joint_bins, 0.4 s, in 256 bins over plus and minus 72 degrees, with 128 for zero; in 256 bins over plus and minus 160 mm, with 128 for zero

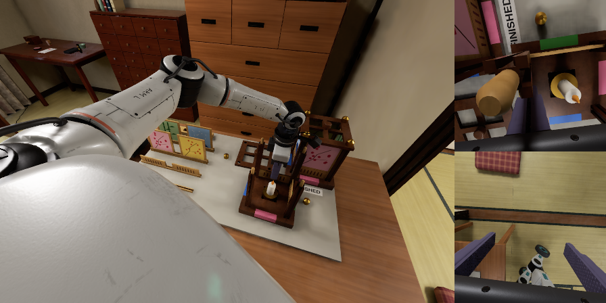R joints 154 58 -137 55 -72 116 -126, 400 -570 501, 0 0 -100, -91 -41 0, 128. L joints 86 34 -111 71 -85 67 -26, 550 252 73, 0 0 -100, -89 -46 0, 3. Torso joints 388. Base. Head 46 45. Camera 126 59 620, 49 52 -70, 73 -69 0

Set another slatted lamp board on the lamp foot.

128 128 128 128 128 128 128 255 127 128 128 127 128 127 128 0 128 128 128 128 128 128
